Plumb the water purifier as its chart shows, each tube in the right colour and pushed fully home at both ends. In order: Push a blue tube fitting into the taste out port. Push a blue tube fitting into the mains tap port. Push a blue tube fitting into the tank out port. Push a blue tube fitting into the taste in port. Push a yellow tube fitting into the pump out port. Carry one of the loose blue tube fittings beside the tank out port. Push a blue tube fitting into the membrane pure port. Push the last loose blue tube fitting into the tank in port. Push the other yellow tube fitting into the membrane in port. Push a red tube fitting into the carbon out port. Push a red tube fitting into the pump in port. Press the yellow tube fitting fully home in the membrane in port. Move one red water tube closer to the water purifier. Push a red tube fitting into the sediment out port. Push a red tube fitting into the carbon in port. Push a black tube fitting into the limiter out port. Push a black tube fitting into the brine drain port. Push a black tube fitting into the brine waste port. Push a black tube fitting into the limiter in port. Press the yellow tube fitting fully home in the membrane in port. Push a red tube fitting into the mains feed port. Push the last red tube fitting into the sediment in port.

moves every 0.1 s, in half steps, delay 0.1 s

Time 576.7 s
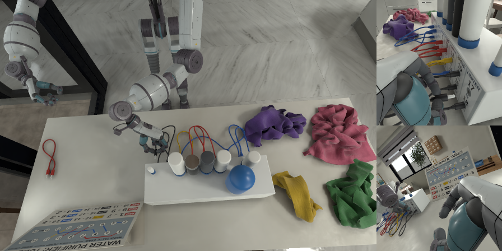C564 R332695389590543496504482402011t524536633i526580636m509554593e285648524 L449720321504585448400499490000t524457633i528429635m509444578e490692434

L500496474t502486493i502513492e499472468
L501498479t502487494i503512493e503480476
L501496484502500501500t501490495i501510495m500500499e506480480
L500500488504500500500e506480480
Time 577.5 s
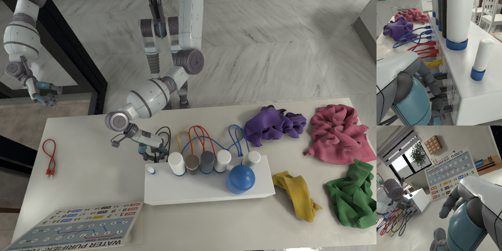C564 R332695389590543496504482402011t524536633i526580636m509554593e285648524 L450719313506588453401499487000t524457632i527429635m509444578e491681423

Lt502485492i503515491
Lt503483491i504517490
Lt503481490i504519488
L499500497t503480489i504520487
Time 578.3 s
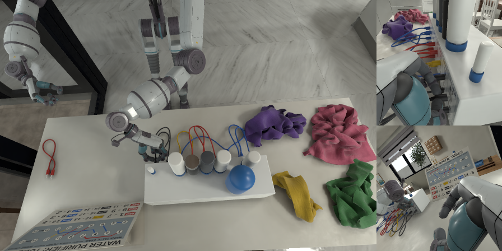C564 R332695389590543496504482402011t524536633i526580636m509554593e285648524 L450719311509584447401500484000t522456632i528429635m509444578e493679421

L499496480499486502500e479472477
L501496479500486500500e476470478
L504498479500490500500e484472480
L506502480500494500500e493476481
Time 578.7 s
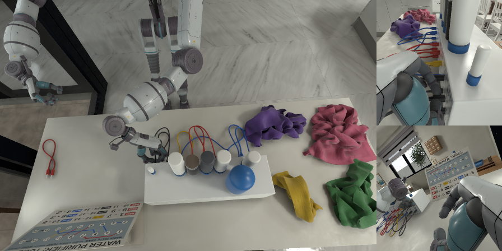C564 R331695389590543496504482402011t524536633i526580636m509554593e285648524 L450719310513584447403500476000t519455632i528428636m509444578e490676418

L506504483e500480486
L507504485e503484488
L505502489e505486489
L504500493e506488490
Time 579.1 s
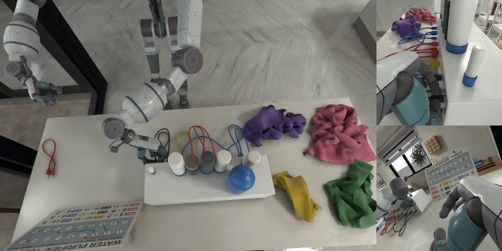C564 R332695389590543496504482402011t524536633i526580636m509554593e285648524 L450719308514584447403500474000t519456632i528428636m509444578e489672415

Le505490492
hold
hold
L504500491500494500500
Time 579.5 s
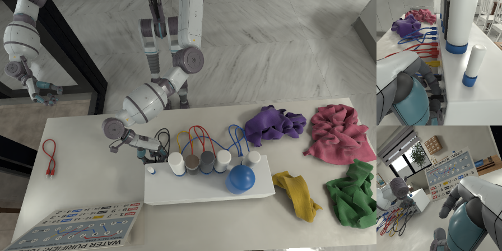C564 R332695389590543496504482402011t524536633i526580636m509554593e285648524 L450719308514584447403500474000t519456632i528428636m509444578e491671414

L504500491500488500500e478478486
L503500488502484501500e476470482
L503500488502484501500e475472484
Le481480488
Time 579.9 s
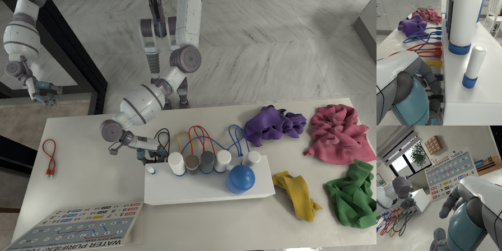C564 R332695389590543496504482402011t524536633i526580636m509554593e285648524 L450719308518584448406500467000t518455631i528428636m509444578e488668412

hold
L505500489500498500500
hold
hold
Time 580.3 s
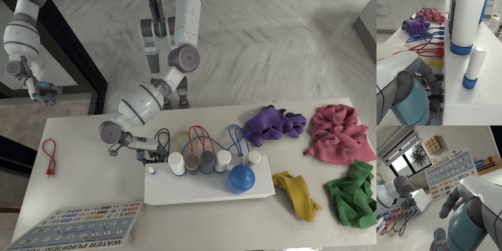C564 R332695389590543496504482402011t524536633i526580636m509554593e285648524 L450719308519584449407500464000t517455631i528428636m509444578e486666411

L504500493500500500500t507486493i502516490
L501500498t502495498i500506497e508496495
Lt499500500i499500500e506494494
L502498497500500500500t499501500i499499500
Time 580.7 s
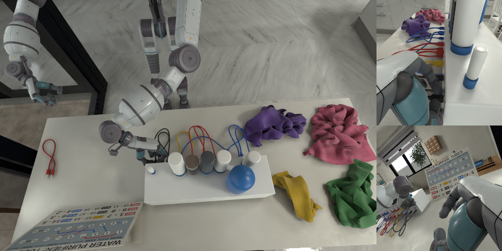C564 R332695389590543496504482402011t524536633i526580636m509554593e285648524 L451719308519584448407499464000t517456631i528428636m509444578e487666411

L502492501500506500500t500501500i500499500
L503486507498514499500t501501500i500498500
L503476521496522500500t501503500i500496500
L504468534493528500500t503507501i498493500m500501506
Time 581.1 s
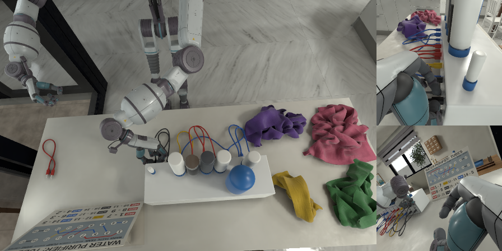C564 R331696389590543496504483402011t524536633i526580636m509554593e285648524 L451717309516583446404500471002t517457631i528426636m509444578e491667411

L515462543492532502500t505507501i498493499m500502509
L531462548491534506500t505505501i498496499m500502509e625520528
L560472548491526513500m500500507e637518538
L583482544493514519500t502501501m500500505e633520548
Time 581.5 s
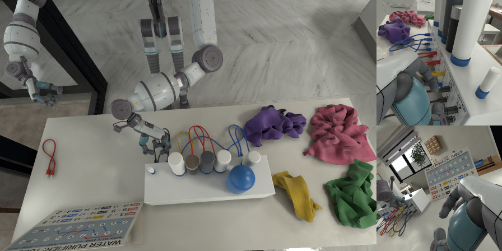C564 R332696389590543496504482402011t524536633i526580636m509554593e285648524 L454709318500580440400496494011t522464633i526419636m509446588e512673416

L590494534496504521500e612520551
L583500522499498521500m500500502e587516546
L564506508500496514500e558508535
L544516498501496510500e535506523
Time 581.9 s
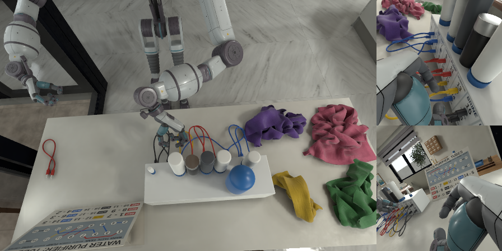C564 R332695389590543496504482402011t524536633i526580636m509554593e285648524 L473709324487577438402480496012t524465633i526419635m509446592e539677428

L525524483
L516532472501498503500
L507534467
L503534466
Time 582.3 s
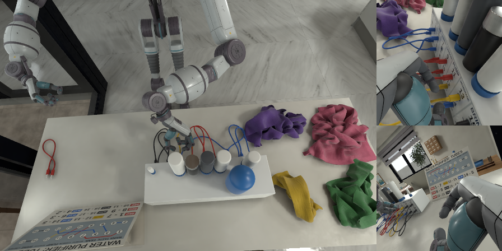C564 R332696389590543496504483402011t524536633i526580636m509554593e285648524 L477714320485577438403477495012t524465633i526419635m509446592e540678429

L501530469
L501522477
L500510488
L500504496
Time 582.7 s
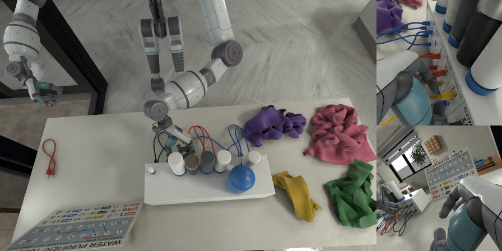C564 R332696389590543496504483402011t524536633i526580636m509554593e285648524 L477719315486577438403478495012t524465633i526419635m509446592e537678428

Lm499500501
hold
L501502498499500502500
L500504500499496502500e499496497
L500504500500492500500
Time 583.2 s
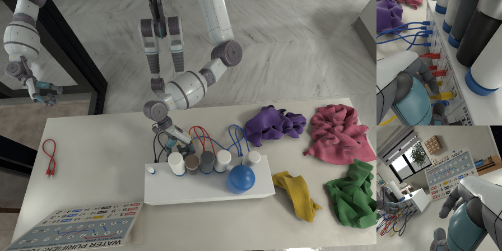C564 R332696389590543496504482402011t524536633i526580636m509554593e285648524 L477720314486577437403477494012t524465633i526419635m508446593e536678427

L501506498500490500500
L502506501499490502500
L502504501
Lm501499500
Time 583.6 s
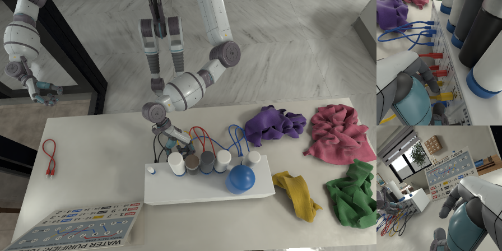C564 R332696389590543496504483402011t524536633i526580636m509554593e285648524 L477720314490576436403477488012t524465633i526420635m508446593e534678427

L500502500502498501500
hold
hold
L502502501
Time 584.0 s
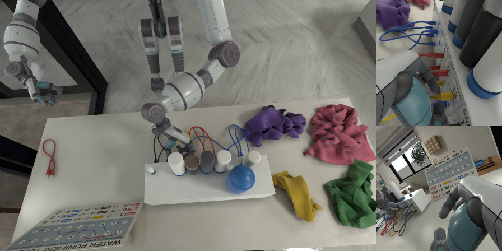C564 R332696389590543496504483402011t524536633i526580636m509554593e285648524 L477720314491577437404477487012t524465633i526420635m509445593e533678427

Li499499500
Lt500498500i499502500m499501500
Lt500495500i500505500
hold
Li500505500
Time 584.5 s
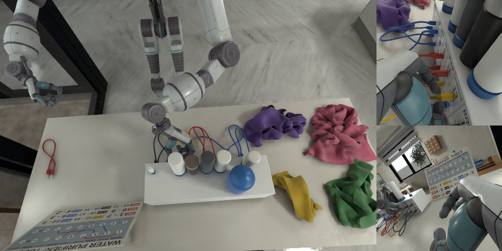C564 R332696389590543496504483402011t524536633i526580636m509554593e285648524 L478721314491577437404477487006t524461633i526423635m508446592e533678427

Lt500498500i500505500
Lt500498500i500505500
Lt500497500i501505500
Lt500496500i501505500
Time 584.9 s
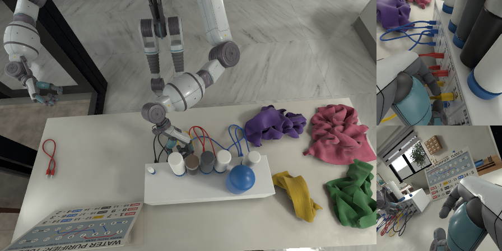C564 R332696389590543496504482402011t524536633i526580636m509554593e285648524 L477721314490577437404477487001t524459634i527428636m508446592e533678427

Lt500496500i500501500
Lt500496499i500500499
Lt501496498i501506497
Lt502488493i503514492m500500497
Lt503481488i504521487m501500496
Lt503478487i504523485m501500496
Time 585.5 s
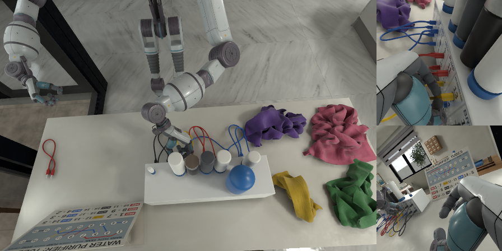C564 R332696389590543496504482402011t524536633i526580636m509554593e285648524 L477721315490577437404477487000t524456634i528429636m508446591e534678427

Li504523485m500500496
Lm500500496
Li505524485m500500496
Lt504477487m500500496
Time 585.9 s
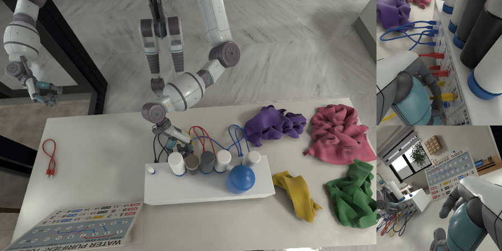C564 R332695389590543496504482402011t524536633i526580636m509554593e285648524 L478720314490577436404477487000t524456634i527430637m509446585e534678427

hold
Lt504477486m500500496
hold
hold
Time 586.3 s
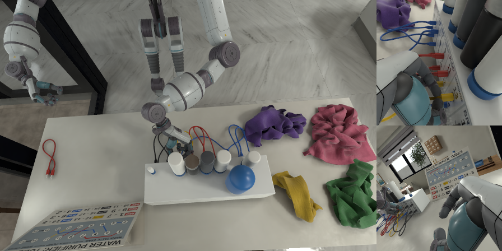C564 R332695389590543496504482402011t524536633i526580636m509554593e285648524 L478720315490577436404477487000t524456634i527430637m509446581e534678427

L499502494500492500500t504476486i506524484m500498498
L498502492500486500500e466512497
L499502487500482500500
L500502486500482500500e454512494
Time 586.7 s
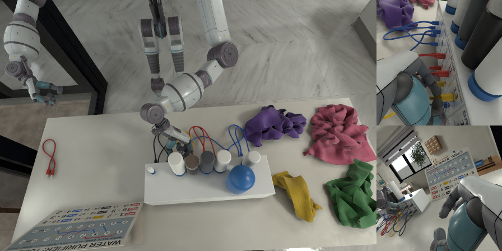C564 R332695389590543496504482402011t524536633i526580636m509554593e285648524 L477720314493577436404477482000t523455634i527430637m509444578e530679426

L501502484500482500500
L504504483500484500500
hold
L505504484501494498500
